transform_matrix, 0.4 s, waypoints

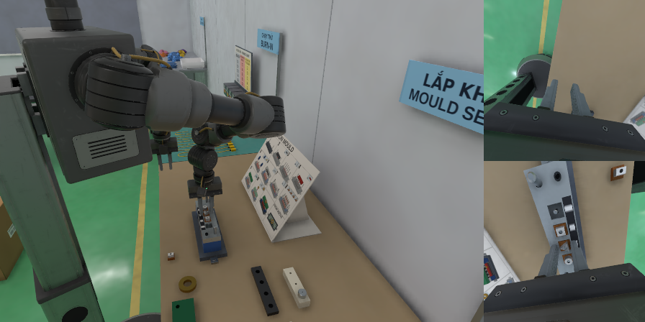R 338 -22 94, 0 0 -100, -93 37 0, 25. L 319 274 144, 0 0 -100, 94 -35 0, 26. Base. Camera -53 -774 728, 52 72 -46, 81 -59 0
right matrix: -0.369 -0.929 0.000 0.338 -0.929 0.369 0.002 -0.022 -0.002 0.001 -1.000 0.094; gripper: 0.025
left matrix: 0.353 0.936 -0.002 0.319 0.936 -0.353 0.004 0.274 0.003 -0.003 -1.000 0.144; gripper: 0.026
base: 0.000 0.000 0.000

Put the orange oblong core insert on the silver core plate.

right matrix: -0.265 -0.964 0.000 0.308 -0.964 0.265 0.004 -0.012 -0.004 0.001 -1.000 0.130
left matrix: 0.353 0.936 -0.001 0.319 0.936 -0.353 0.004 0.274 0.003 -0.003 -1.000 0.144
